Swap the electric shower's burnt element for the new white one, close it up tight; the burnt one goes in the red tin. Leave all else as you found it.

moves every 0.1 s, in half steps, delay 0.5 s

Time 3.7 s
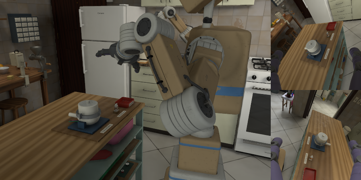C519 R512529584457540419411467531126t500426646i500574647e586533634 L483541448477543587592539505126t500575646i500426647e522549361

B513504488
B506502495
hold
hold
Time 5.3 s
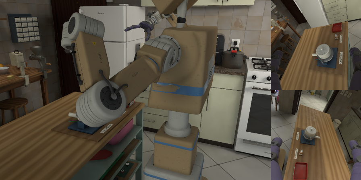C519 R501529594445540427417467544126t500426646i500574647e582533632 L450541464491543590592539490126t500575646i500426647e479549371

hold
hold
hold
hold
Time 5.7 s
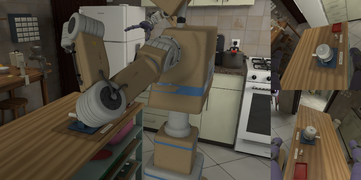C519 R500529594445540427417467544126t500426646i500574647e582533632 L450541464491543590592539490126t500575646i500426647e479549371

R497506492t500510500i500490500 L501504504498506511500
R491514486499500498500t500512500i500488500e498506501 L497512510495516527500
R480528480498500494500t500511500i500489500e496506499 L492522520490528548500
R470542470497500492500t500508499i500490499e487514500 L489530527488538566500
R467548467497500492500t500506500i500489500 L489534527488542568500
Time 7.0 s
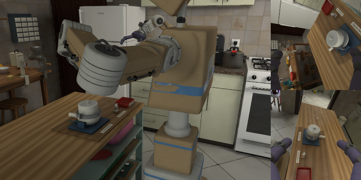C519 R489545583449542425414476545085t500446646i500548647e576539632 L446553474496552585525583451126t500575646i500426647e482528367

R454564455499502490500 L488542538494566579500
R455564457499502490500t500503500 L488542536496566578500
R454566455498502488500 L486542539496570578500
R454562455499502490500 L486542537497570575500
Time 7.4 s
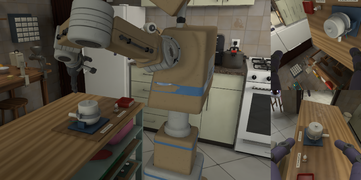C519 R478559574453545424412484545075t500451646i500542646e565547631 L443562482501558581455573449126t500575646i500426647e475505377

R457558458500502489500 L488542536498570573500e458506568
R464548466501502491500 L488536532500564564500e466514555
R476534475501500496500 L491526522500548549500e476516538
R486520484499500498500 L497514514500530530500e484516521
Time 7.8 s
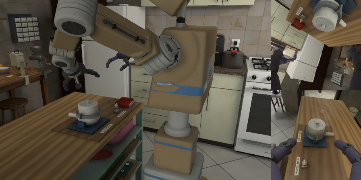C519 R468574565456547423411492545074t500454646i500544647e552554626 L439572490506563577406529484126t500575646i500426647e465499392

R495508491 L500506506502516516500
L503500501
L502496499500500500500
hold
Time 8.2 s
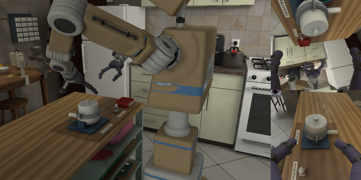C519 R458587556460550423411499546074t500454646i500544647e541559619 L436582497510569572408479533126t500575646i500426647e456499406

hold
hold
hold
R504496501
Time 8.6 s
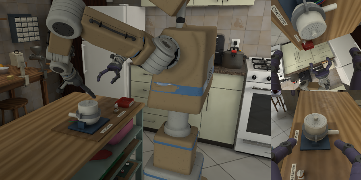C519 R457589555460550423411500546074t500454646i500544647e538560617 L435583499511569571414470542126t500575646i500426647e454502408

R504494501 L504496499
R504494499
L504496499
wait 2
L502496499
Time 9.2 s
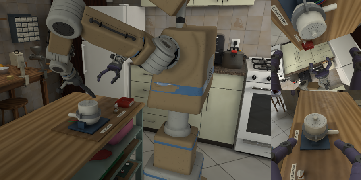C519 R457589555460550423411500546074t500454646i500544647e538560618 L435583499511569571414470542126t500575646i500426647e454501408

L496494495499500503500
L486490486501498508500
L475486473500498513500
L464482460498498518500
L454476449497496522500
L448472438499496526500
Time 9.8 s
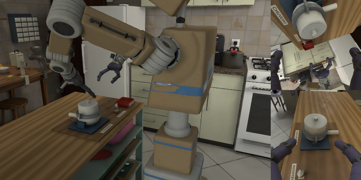C519 R457588555460550423411500546074t500454646i500544647e538560618 L435583499511569571414470542126t500575646i500426647e455501408

L444466427497496529500
L442464416496496531500
L446462409496496531500
L450462401495496534500
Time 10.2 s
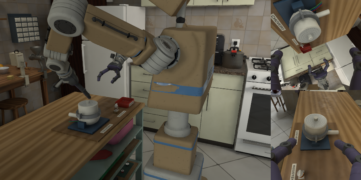C519 R457588555460550423411500546074t500454646i500544647e538560618 L431581494505570571416465541126t500575646i500426647e457499404

L456466401496496536500
L466474404495498534500
L476482409496500531500e542532447
L484490419496504531500e541546447
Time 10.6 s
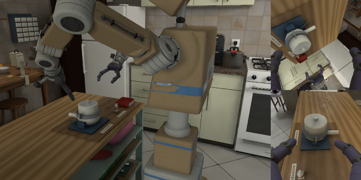C519 R457588555460550423411500546074t500454646i500544647e538560618 L416574477487570570425447539126t500575646i500426647e465497393

L491500433496508531500e534556454
L500510453497512529500e526562461
L506522470497514522500e518566468
L512532485497514514500e504566482
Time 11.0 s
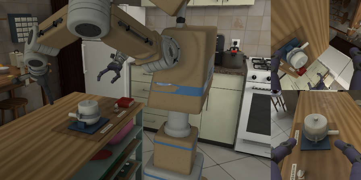C519 R457588555460550423411500546074t500454646i500544647e538560618 L407568458470567568438432539126t500575646i500426647e476500380

L520538501496518508500e496568489
L525538521496522508500e486572497
L527536539496528508500e477568506
L528528554494532508500e465560515
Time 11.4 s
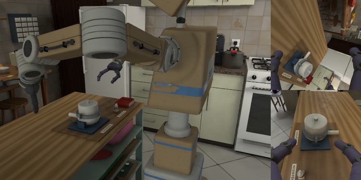C519 R457588555460550423411500546074t500454646i500544647e538560618 L403567441457558569460419543126t500575646i500426647e484512369

Re496498499 L530524559495536510500e459550523
L530514566494540513500e453538530
L531506568492540513500e451524535
L534502564490540514500e450514537
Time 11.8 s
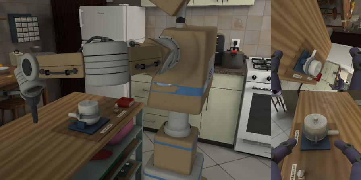C519 R457588555460550423411500546074t500454646i500544647e538560618 L406576441462556574473417550126t500575646i500426647e484526366

L532496559489540517500e450504539
L529494551487540517500e453496542
L526490544487538517500e453490542
L523490534489534517500e462486537
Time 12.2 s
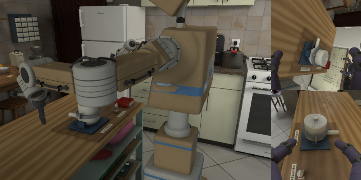C519 R457588555460550423411500546074t500454646i500544647e538560618 L412582454479557580495418557126t500575646i500426647e476536370

L523488528489532517500e468484535
L520488520488526515500e470482530
L516488515488522513500e474478528
L510490509489518510500e480476526
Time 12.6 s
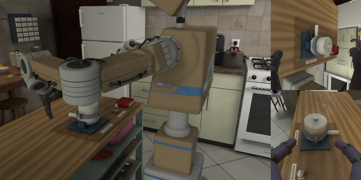C519 R457588555460550423411500546074t500454646i500544647e538560618 L418583465494561579519423561126t500575646i500426647e467537378

L508492506492514507500
L508492504496510506500
L505494502497506503500
hold
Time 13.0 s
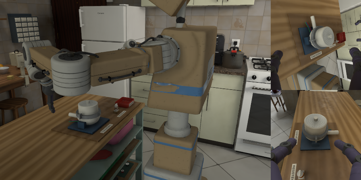C519 R457588555460550423411500546074t500454646i500544647e538560618 L423581473506569572546434559126t500575646i500426647e460534384

hold
hold
hold
hold
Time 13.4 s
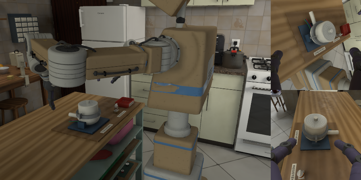C519 R457588555460550423411500546074t500454646i500544647e538560618 L424580474509574567556440557126t500575646i500426647e458530388

L503496503
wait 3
L508502512494500502500
L512508528486500503500
L519516553476500504500
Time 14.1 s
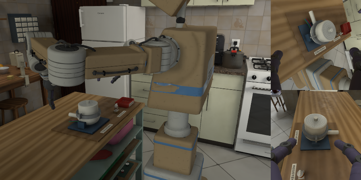C519 R457588555460550423411500546074t500454646i500544647e538560618 L425580474510574566557441557126t500575646i500426647e457530389

L526524573466500506500
L530528589460500508500e450464628
L532530595458500507500e462442654
L534530594456500507500e482432674
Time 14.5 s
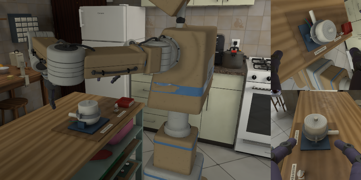C519 R457588555460550423411500546074t500454646i500544647e538560618 L425581476509576564558444559126t500575646i500426647e456530390

L532530590457500509500e507440686
L532530589458500509500e533452694
L528526579464500506500e555474682
L523518558474502505500e556492637
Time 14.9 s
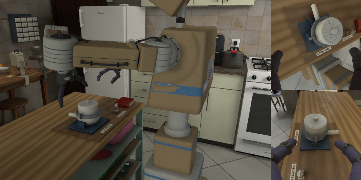C519 R457588555460550423411500546074t500454646i500544647e538560618 L430587492507590542560463571126t500575646i500426647e447525409

L515512537482502504500e546504592
L509504514e522510545
L505500502
hold
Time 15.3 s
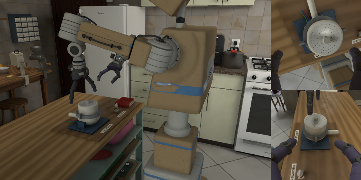C519 R457588555460550423411500546074t500454646i500544647e539560618 L435594509502599514561487578126t500575646i500426647e448512448

hold
hold
hold
L502498493
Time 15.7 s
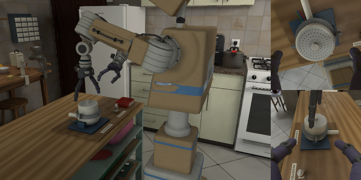C519 R457588555460550423411500546074t500454646i500544647e538560618 L438597518500600500562500579126t500575646i500426647e457511468

hold
L502498493
hold
L503498497
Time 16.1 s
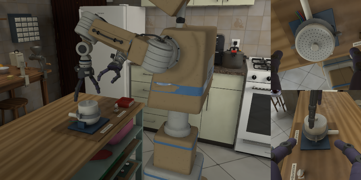C519 R457588555460550423411500546074t500454646i500544647e539560618 L438597518500600500562500579126t500575646i500426647e457511469

hold
L503504497
L502512495
L501528496
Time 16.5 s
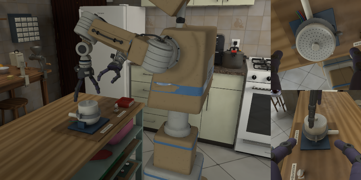C519 R457588555460550423411500546074t500454646i500544647e539560618 L438597518500600500562500579126t500575646i500426647e457511468

L501544496
L501550497
L501546497
L501540497
L503536497
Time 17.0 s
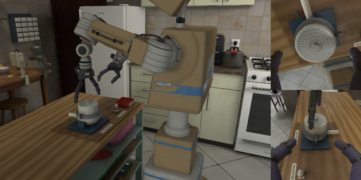C519 R457588555460550423411500546074t500454646i500544647e539560618 L438599518500600500562500579126t500575646i500426647e457512468

L502534495
L501528497
L501516497
hold
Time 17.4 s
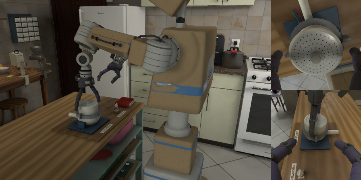C519 R457588555460550423411500546074t500454646i500544647e539560618 L438610518500600500562500579126t500575646i500426647e456519469

L502498495
hold
hold
L501498497
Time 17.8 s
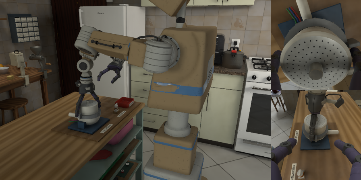C519 R457588555460550423411500546074t500454646i500544647e539560618 L438618518500600500562500579126t500575646i500426647e455524470

Lt500495500i500506500
Lt500488500i500512500
Lt500488500i500512500
Lt500493502i500506502
L501496497500496500500t500487505i500523506
L501494496500486500500t500476506i500540505
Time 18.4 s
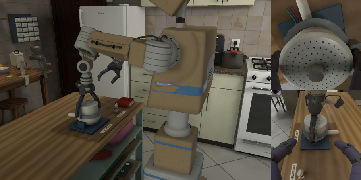C519 R457588555460550423411500546074t500454646i500544647e539560618 L438618518500600500562500579126t500575646i500426647e455525470

L501496496500472500500t500472505i500546503
L503498497500454500500t500470503i500545501
L503498497500442500500
L501498497500436500500
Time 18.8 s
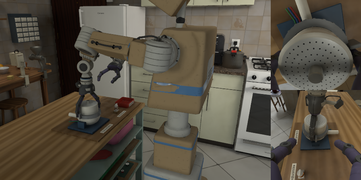C519 R457588555460550423411500546074t500454646i500544647e539560618 L438618518500600500562500579122t500569645i500431645e455525470

L503498497500434500500t500471503i500545501
L503498497500424500500
L503498497500416500500e504508505
L503498497500406500500e503500508
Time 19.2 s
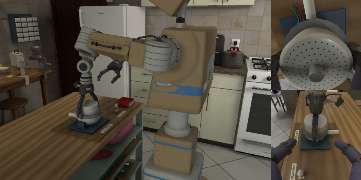C519 R457588555460550423411500546074t500454646i500544647e539560618 L438618518500600500546500589118t500568647i500433647e455526470

L503498497500400500500e503498508
L503498497500396500500
L501496497500398500500e503504508
L501498497500398500500e505498507
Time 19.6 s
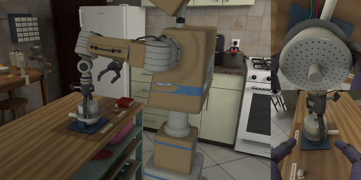C519 R457588555460550423411500546074t500454646i500544647e539560618 L438618518500600500498500600118t500568647i500433647e455529470

L503498497501396502500e503496503
L501496497500398500500
L501498497500398500500e503508508
L501498497501396502500e502500506
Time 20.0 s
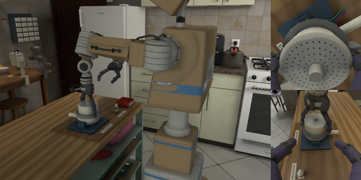C519 R457588555460550423411500546074t500454646i500544647e539560618 L438618518500600500430500572118t500568647i500433647e455529470

L501496496501396502500e501498504
L501498496502398499500e499502503
Re494502496 L501498496502396499500e501500504
L501498496500396500500e506502504
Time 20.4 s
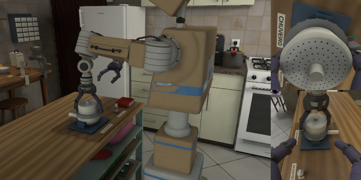C519 R457588555460550423411500546074t500454646i500544647e539560618 L438618518500600500401500512118t500568647i500433647e455529470

L501496497500396500500e504506505
L501496496500396500500e500502506
L501498496501396502500e503502503
L502498495501402502500e499502503
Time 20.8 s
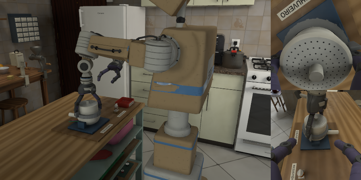C519 R457588555460550423411500546074t500454646i500544647e539560618 L438618518500600500421500439118t500568647i500433647e455528470

L502496495500408500500e502498506
L501496496500430500500
L501498496500456500500
L502498495502478499500
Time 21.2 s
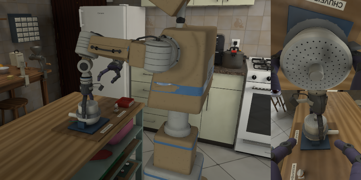C519 R457588555460550423411500546074t500454646i500544647e538560617 L438618518500600500497500400118t500568647i500433647e455528470

hold
hold
hold
Lt500478503i500534503
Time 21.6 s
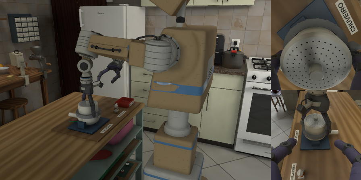C519 R457588555460550423411500546074t500454646i500544647e538560617 L438617518500600499558500418118t500568647i500433647e455528470

Lt500493502i500511503
Lt500501500i500499500
L503496497500502500500t500503500i500497500
L501494497500514500500t500505500i500497500
L501492497501534502500
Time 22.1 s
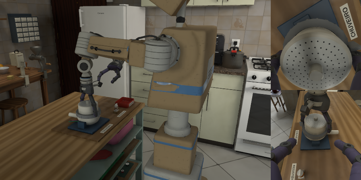C519 R457588555460550423411500546074t500454646i500544647e538560617 L438618518500600500565500424118t500568647i500433647e454529470

L503488497501562502500
L503482497500588500500i500499500
L501478497500604500500i500498500e509468507
L503478497500610500500e512462509
L503478497500612500500
L503478497500610500500
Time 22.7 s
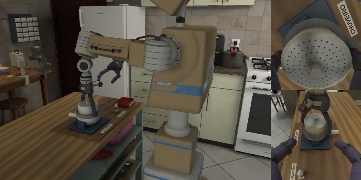C519 R457588555460550423411500546074t500454646i500544647e538560617 L438617518500600500559500419126t500573647i500429647e455528470

L501482496500610500500
L501488496500612500500e510486509
L502492495498614501500e505500507
L503496497498610501500e502506506
